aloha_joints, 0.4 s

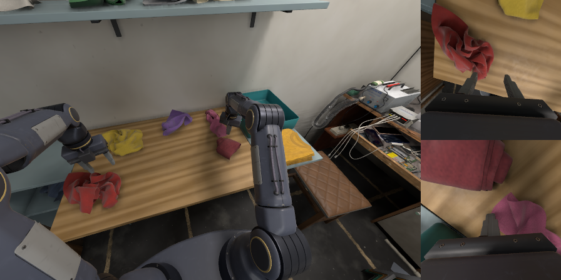R joints 2 57 -15 51 -6 68 28, 642 -304 793, 3 3 -100, 59 81 4, 0. L joints -34 25 -46 90 -2 69 6, 467 276 941, 0 0 -100, 25 -97 0, 60. Torso joints 409. Base. Camera 49 -22 1422, 65 -19 -73, -28 -96 0
[-0.591, 0.428, -0.810, 1.571, -0.042, 1.207, 0.099, 0.55, 0.035, 0.999, -0.260, 0.891, -0.099, 1.183, 0.487, 0.00, 0.409, 0.000, 0.000, 0.000]

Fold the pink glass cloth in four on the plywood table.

[-0.591, 0.429, -0.810, 1.570, -0.041, 1.208, 0.099, 0.55, 0.038, 1.006, -0.257, 0.887, -0.095, 1.182, 0.485, 0.00, 0.409, 0.000, 0.000, 0.000]
